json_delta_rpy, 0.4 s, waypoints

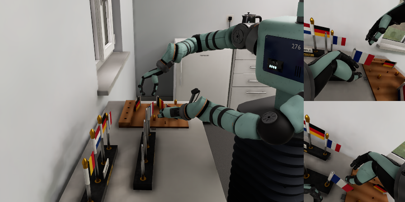R 437 -367 190, 20 24 -95, 80 -60 1, 28, tips 13 19 105, 20 60 106, 5 60 106. L 389 -289 116, -20 -83 -53, -97 23 0, 13, tips 13 -26 105, 18 -52 105, 4 -52 105. Base. Camera 841 601 589, -37 -85 -38, -92 40 -1

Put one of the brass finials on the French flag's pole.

{"right": {"position": {"x": -17.7, "y": -29.9, "z": 8.4}, "rotation": {"roll": -2.9, "pitch": 3.3, "yaw": 12.6}, "grip": 0.38, "thumb": {"thumb_x": 0.0, "thumb_y": -1.0, "thumb_z": 0.0}, "index": {"index_x": 0.0, "index_y": 2.0, "index_z": 0.0}, "middle": {"middle_x": 0.0, "middle_y": 1.0, "middle_z": 0.0}}, "left": {"position": {"x": 2.0, "y": -11.0, "z": -0.2}, "rotation": {"roll": 0.0, "pitch": 0.0, "yaw": 0.1}, "thumb": {"thumb_x": -0.1, "thumb_y": -0.6, "thumb_z": 0.1}, "index": {"index_x": 0.0, "index_y": -0.3, "index_z": -0.2}, "middle": {"middle_x": 0.0, "middle_y": -0.2, "middle_z": 0.1}}}
